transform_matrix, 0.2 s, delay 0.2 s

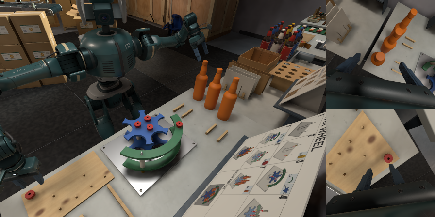R 388 -533 76, 0 1 -100, -38 -93 -1, 48. L 313 453 303, 50 18 -85, 35 -94 0, 110. Base. Camera 919 -362 724, -57 49 -65, 63 78 3
right matrix: 0.927 -0.376 0.000 0.388 -0.376 -0.927 0.006 -0.533 -0.002 -0.006 -1.000 0.076; gripper: 0.048
left matrix: 0.795 0.349 0.496 0.313 0.298 -0.937 0.182 0.453 0.528 0.003 -0.849 0.303; gripper: 0.110
base: 0.000 0.000 0.000

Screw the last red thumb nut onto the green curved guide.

right matrix: 0.955 -0.298 0.003 0.385 -0.298 -0.955 -0.002 -0.564 0.004 0.001 -1.000 0.062
